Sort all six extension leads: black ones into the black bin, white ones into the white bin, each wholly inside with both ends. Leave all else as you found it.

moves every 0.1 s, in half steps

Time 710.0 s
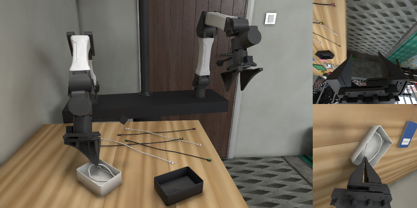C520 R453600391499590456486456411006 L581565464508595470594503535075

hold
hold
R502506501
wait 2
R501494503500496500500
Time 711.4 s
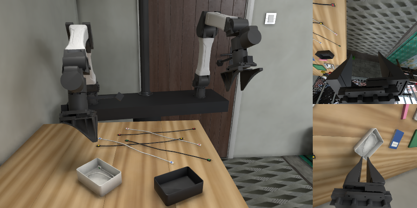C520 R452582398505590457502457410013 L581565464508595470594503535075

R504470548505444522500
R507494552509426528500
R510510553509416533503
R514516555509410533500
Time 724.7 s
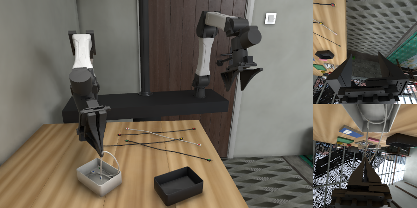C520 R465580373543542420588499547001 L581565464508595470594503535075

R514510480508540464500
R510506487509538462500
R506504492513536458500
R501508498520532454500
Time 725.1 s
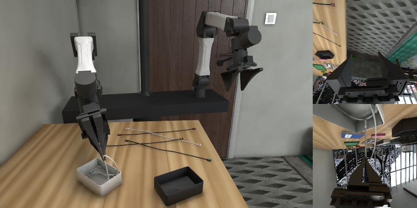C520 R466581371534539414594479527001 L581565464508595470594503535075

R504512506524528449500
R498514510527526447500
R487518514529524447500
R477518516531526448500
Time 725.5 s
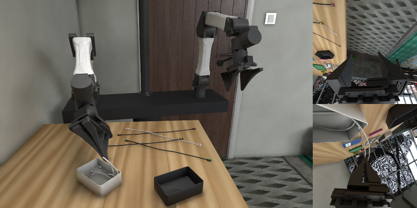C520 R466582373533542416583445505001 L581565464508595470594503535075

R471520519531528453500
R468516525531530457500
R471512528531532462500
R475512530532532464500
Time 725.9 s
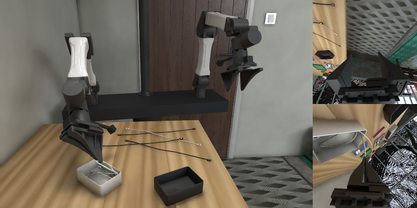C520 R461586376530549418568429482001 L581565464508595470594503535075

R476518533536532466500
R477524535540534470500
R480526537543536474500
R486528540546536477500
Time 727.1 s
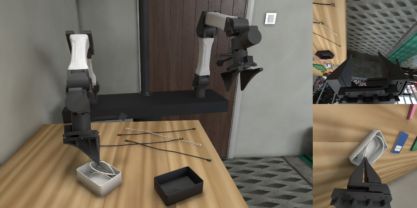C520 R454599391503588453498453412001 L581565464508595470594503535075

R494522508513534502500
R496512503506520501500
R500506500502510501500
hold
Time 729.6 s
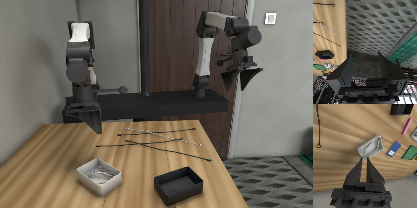C520 R455579402505592460526460412013 L581565464508595470594503535075

R552524544510410529500
R548530545510410529500
R545530546510410529500
R546530548511408527500
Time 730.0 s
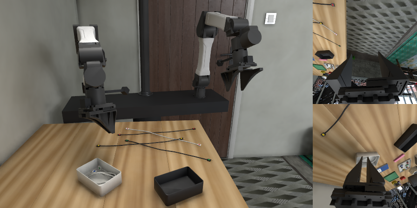C520 R464583409507595468573473437013 L581565464508595470594503535075

R550528548510408527500
R552528549510408525500
R551526551509406524503
R548528549509406522500
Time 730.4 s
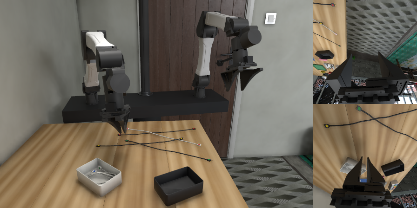C520 R473588418507597479599491491016 L581565464508595470594503535075

R546532548509406522500
R543536545510408520500
R544538543510408520500
R539538543509410518500
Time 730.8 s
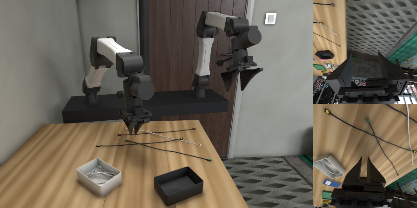C520 R480592425505599486592501538016 L581565464508595470594503535075

R538536542510414516500
R531532537509426513500
R526528530508438511500
R518524522506452507500
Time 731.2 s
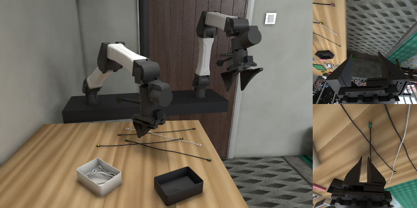C520 R486599433501600494560504580016 L581565464508595470594503535075

R514518518504466506500
R507514512505478504500
hold
hold
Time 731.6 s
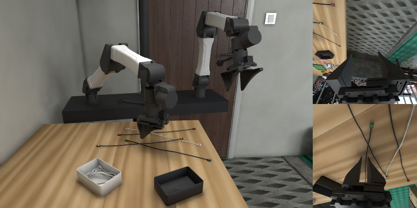C520 R488600435500600495547504588016 L581565464508595470594503535075

hold
R504506506500490500500
R504506511501480503500
R504504520501462503500
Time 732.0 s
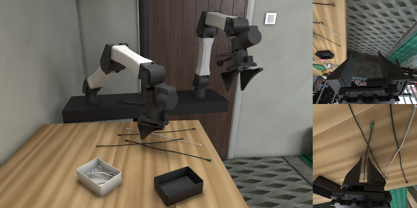C520 R488601435499600496543504590016 L581565464508595470594503535075

R508496526501446503500
R510492527499438502500
R510490525498438499500
R508492519498448499500
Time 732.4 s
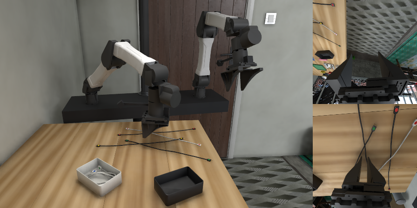C520 R490601440499600496511504599016 L581565464508595470594503535075

R505494513500460500500
R505498509500474500500
R504500506500484500500
hold
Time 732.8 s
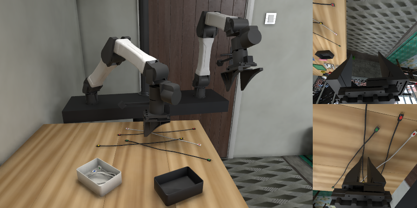C520 R490601442499600497493503600016 L581565464508595470594503535075

hold
hold
R504494497496506498500
R503494495497516496500
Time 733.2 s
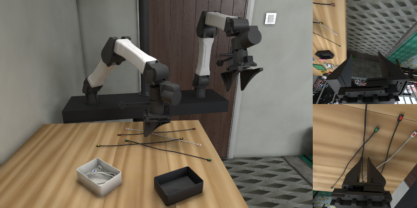C520 R490602442498600497494503600016 L581565464508595470594503535075

R503494488497534496500
R501494478497552496500
R498500472499562497500
R493506472501564498500
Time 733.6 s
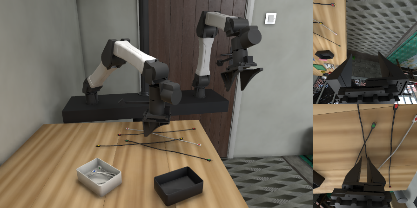C520 R490600439500600495523505597016 L581565464508595470594503535075

R492508479500554500500
R494506484500540500500
R497504492500526500500
R498502495
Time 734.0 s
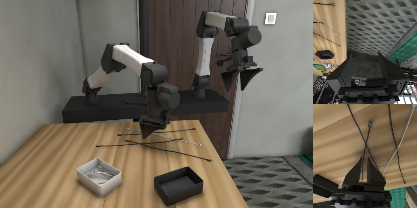C520 R489601436499600495544505590016 L581565464508595470594503535075

hold
R499502497502504501500
hold
hold
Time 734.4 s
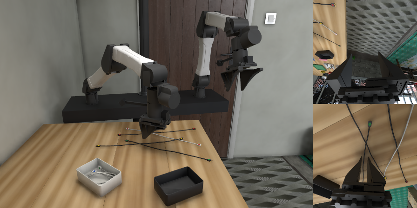C520 R489601436499600496546504589016 L581565464508595470594503535075

R499512497500502500500
R497524496500506500500
R495540497502508501500
R492546498502508501500
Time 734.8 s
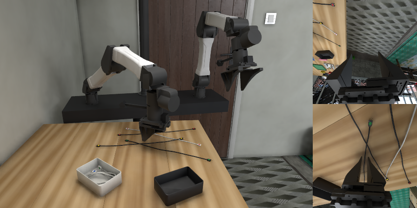C520 R489604435499600495548505588016 L581565464508595470594503535075

R494544499502506501500
R496538500
R497532501
R497528501502502501497
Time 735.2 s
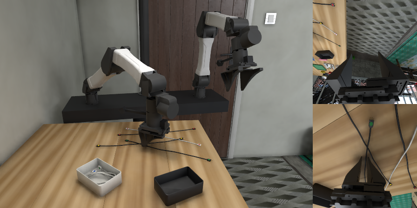C520 R489609435499600495549504587016 L581565464508595470594503535075

R497526501
R497526501
R497524501502500501487
hold
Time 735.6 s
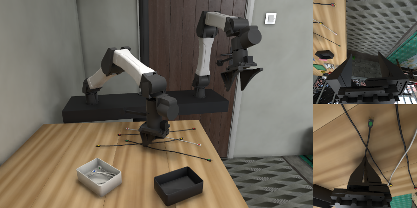C520 R489611435499600496549504587001 L581565464508595470594503535075

hold
hold
R498508495497500496500
R501488489493498492500
R509454480489496486500
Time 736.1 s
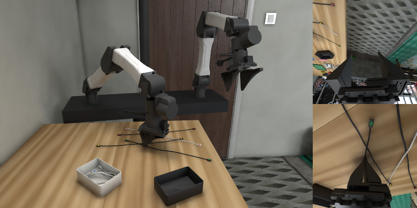C520 R489610435501600495549504587001 L581565464508595470594503535075

R518414471483492481500
R524380463477488474500
R527362457474484470500
R523360456476480471500
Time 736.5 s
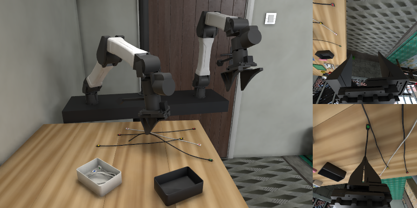C520 R492594430514598485545508589001 L581565464508595470594503535075

R522364453476476471500
R522372453475474473500
R522378453474472475500
R522388453472470476500
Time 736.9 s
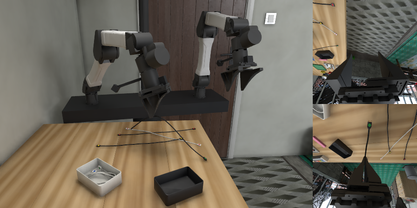C520 R496573421532591475533514593001 L581565464508595470594503535075

R521394450470468475500
R520408454466466477500
R520422454464466478500
R518432453461468479500
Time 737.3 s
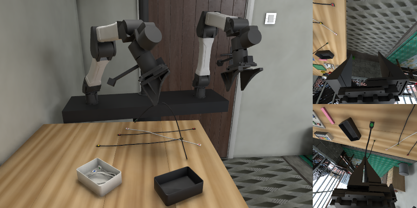C520 R500557412551579466515531594001 L581565464508595470594503535075

R512440451461470479500
R506446445459472483500
R498450439457474484500
R490448433456476486500
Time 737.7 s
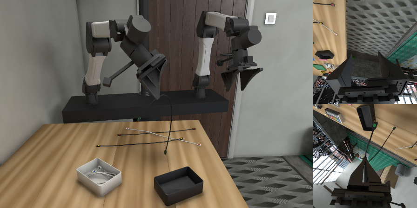C520 R501549403565564458504552585001 L581565464508595470594503535075

R482448430455478488500
R480448426453478491500
R482452425451478492500
R487452425450480494500
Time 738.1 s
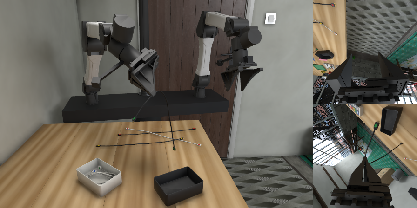C520 R499543391572550453498570571001 L581565464508595470594503535075

R496456425450480494500
R504468427453480497500
R511484430455480501500
R514494433457482502500
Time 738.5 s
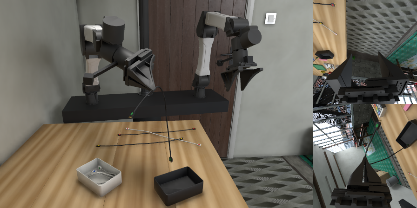C520 R499535378580533449492589544001 L581565464508595470594503535075

R515496436460482501500
R516494443464484501500
R514490451469486501500
R510492460473490501500
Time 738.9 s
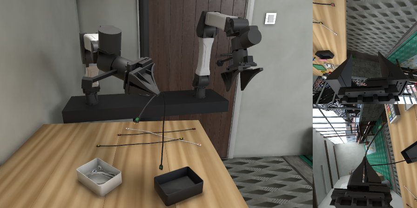C520 R501535369584524451488596527001 L581565464508595470594503535075

R507494470479492501500
R505498480486494502500
R504498486490496502500
R502502492
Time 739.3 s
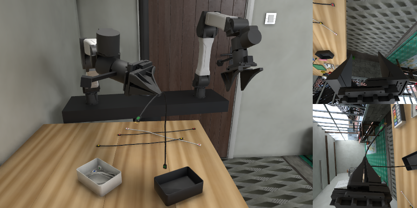C520 R502534365585520452486598516001 L581565464508595470594503535075

hold
hold
hold
hold
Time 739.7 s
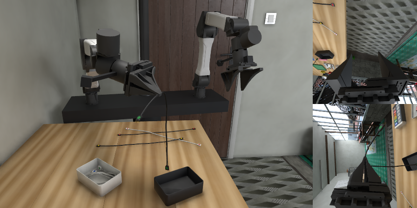C520 R502534365585520452486598515001 L581565464508595470594503535075

hold
hold
hold
hold
hold
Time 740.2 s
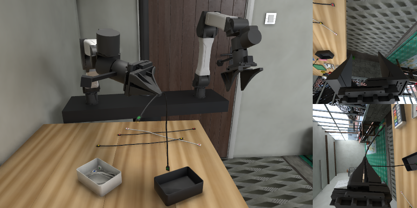C520 R502534365585520452486598515001 L581565464508595470594503535075

R490514498507502503500
R478522499514506509500
R463538504523512513500
R453548511532514517500
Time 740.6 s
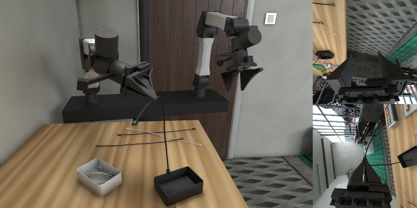C520 R499538365582528450482595525001 L581565464508595470594503535075

R450552521538516513500
R457548530542518509500
R475538539547520500500
R489536541550522493500
